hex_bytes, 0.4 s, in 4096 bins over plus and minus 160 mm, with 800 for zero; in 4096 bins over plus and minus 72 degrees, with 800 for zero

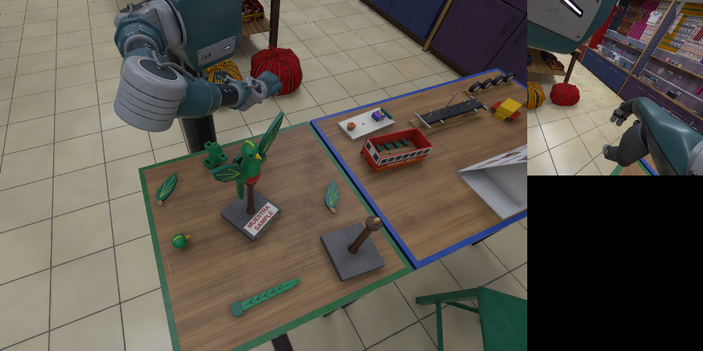R 21 605 773, 6 90 44, 53 -40 75, 41, tips 15 19 124, 24 75 125, 6 75 125, -10 40 66, -21 39 60. Base. Camera 748, 2 81 58, 100 -3 0

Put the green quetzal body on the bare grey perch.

9F36DB7CB7AE7A548D912800800800800800800800800800800800800800800800800800800
